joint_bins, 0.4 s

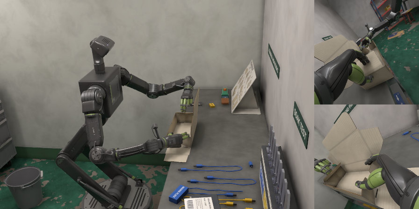R joints 10 33 -11 98 95 -42 13, 505 -145 71, 6 95 -32, 99 -2 12, 69, tips 26 8 125, 24 88 126, 11 95 125, -10 41 61, -21 40 55. L joints 44 29 -22 77 98 -90 -65, 502 142 97, -1 -41 -91, 1 91 -41, 43, tips 15 -17 124, 24 -75 125, 7 -75 125, -10 -40 66, -22 -39 59. Torso joints 370. Base. Camera 780 -1769 992, -21 89 -40, 98 20 -7

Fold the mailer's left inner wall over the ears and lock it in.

128 128 128 128 128 128 128 188 127 123 128 128 130 128 128 130 128 128 129 127 128 129 127 128 126 115 131 109 132 131 120 128 128 128 128 128 128 128 128 128 128 128 128 128 128 128 128 128 128 128
